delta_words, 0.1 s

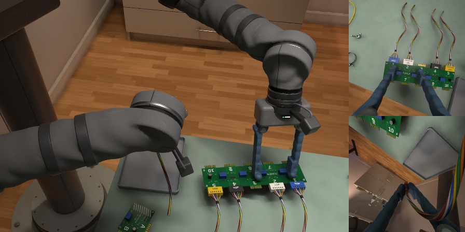R -24 565 514, 2 73 68, -77 44 -45, 8. L 213 625 428, 2 94 -34, -100 -1 -8, 57. Camera 692, 0 73 68, 100 0 0

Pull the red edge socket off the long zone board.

R left 1 down 39 tipaway 0 close 8 L left 1 down 22 away 5 tipaway 5 close 10
